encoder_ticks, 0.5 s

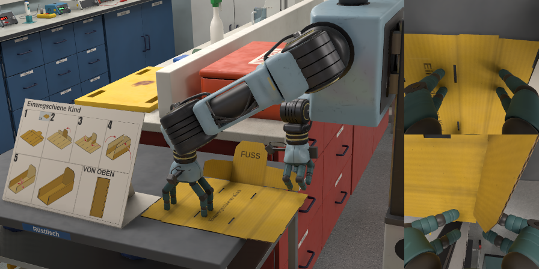R joints 31 56 -87 131 -141 75 -13, 208 -139 19, -8 9 -99, 5 -99 -10, 34, tips 19 -25 109, 19 25 110, -19 25 110, -19 -25 109. L joints 61 18 -93 77 -115 73 64, 454 50 16, 0 0 -100, 100 1 0, 92, tips 19 54 131, 19 -54 131, -19 -54 131, -19 55 131. Torso joints 783. Base. Camera -225 1252 723, 43 -83 -34, -89 -44 -5
2402,2680,1054,3544,449,2898,1898,34,19,-25,109,19,25,110,-19,25,110,-19,-25,109,2737,2256,992,2925,735,2877,2777,92,19,54,131,19,-54,131,-19,-54,131,-19,55,131,783,0,0,2048

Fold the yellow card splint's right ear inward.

2339,2523,1147,3467,342,2895,2252,34,19,-25,109,19,25,109,-19,25,109,-19,-25,109,2728,2256,988,2914,730,2862,2773,93,19,55,131,19,-54,132,-19,-53,132,-19,55,131,782,0,0,2048
